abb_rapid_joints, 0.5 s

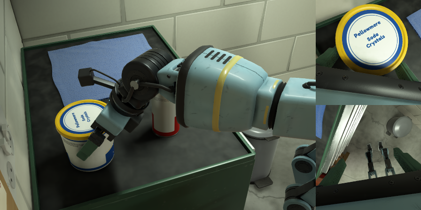R joints 138 6 -88 83 -64 97 -101, 431 37 224, 0 0 -100, 0 -100 0, 110. L joints -15 96 34 91 88 -53 -168, 527 602 71, 57 6 -82, 10 -99 0, 110. Torso joints 451. Camera 186 1011 555, 35 -70 -62, -90 -43 -2
T_ROB_R: MoveAbsJ [138.2,5.8,-88.4,82.7,-63.7,97.3,-101.0], vmax, fine, tool0;
T_ROB_R: g_MoveTo 110.0;
T_ROB_L: MoveAbsJ [-15.4,96.2,33.8,90.6,87.7,-52.7,-167.6], vmax, fine, tool0;
T_ROB_L: g_MoveTo 110.0;
Set_torso [451.2];

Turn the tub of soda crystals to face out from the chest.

T_ROB_L: MoveAbsJ [-1.4,88.5,41.9,98.3,83.4,-75.2,-166.8], vmax, fine, tool0;
